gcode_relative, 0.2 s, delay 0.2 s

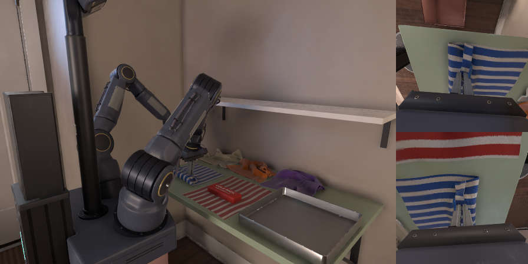R 457 109 44, 1 17 -98, -100 0 -1, 4. L 457 216 44, 0 -17 -99, 100 1 0, 3. Base. Camera -248 -771 489, 64 74 -22, 76 -65 -1

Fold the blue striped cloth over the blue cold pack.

T1 G91 G1 X5.4 Y0.0 Z-0.1 A0.0 B0.0 C0.0 S6.8
T2 G91 G1 X4.7 Y0.3 Z-0.1 A0.0 B0.0 C0.0 S6.7
